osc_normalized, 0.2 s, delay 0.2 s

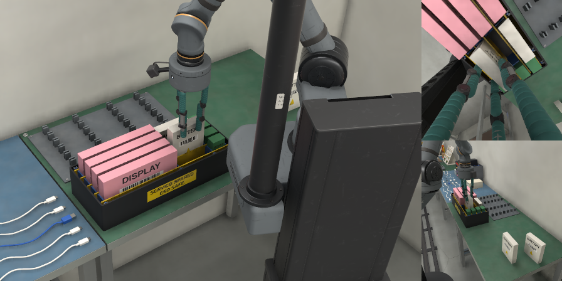R 327 246 157, -1 -1 -100, 89 45 -1, 38. Base. Camera -936 491 1187, 75 -18 -64, -19 -98 6

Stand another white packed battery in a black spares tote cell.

[0.002, 0.003, -0.083, 0.000, 0.000, 0.000, 0.57, 0.000, 0.000, 0.000]
